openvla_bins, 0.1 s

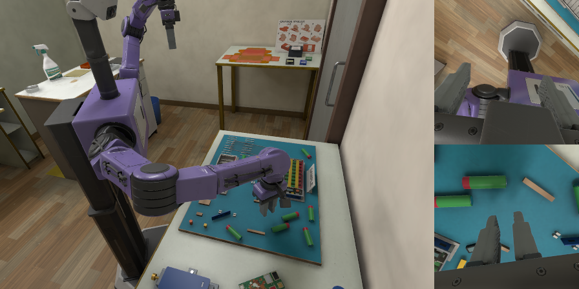R 166 216 785, 4 80 59, -89 30 -34, 21. L -186 -418 974, 5 81 59, 19 57 -80, 94. Base. Camera 723, -5 -81 -59

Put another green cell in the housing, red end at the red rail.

135 132 123 128 134 133 56 128 128 128 128 128 128 255 128 128 128
